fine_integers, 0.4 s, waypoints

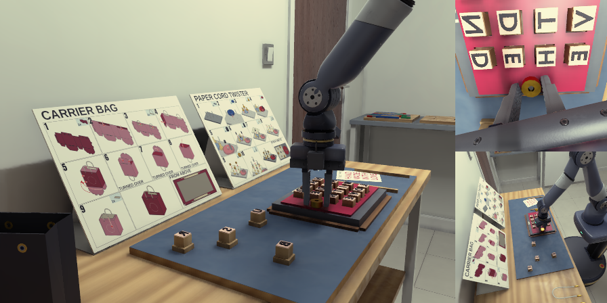R 447 -8 57, -1 0 -100, -97 -24 1, 31. Base. Camera 154 784 337, 54 -82 -20, -84 -55 -1
44723,-812,5683,24712,-19299,-39,3105,0,0,0

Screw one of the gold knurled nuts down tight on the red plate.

44714,-809,5682,30784,-6336,-46,3105,-14,3,3
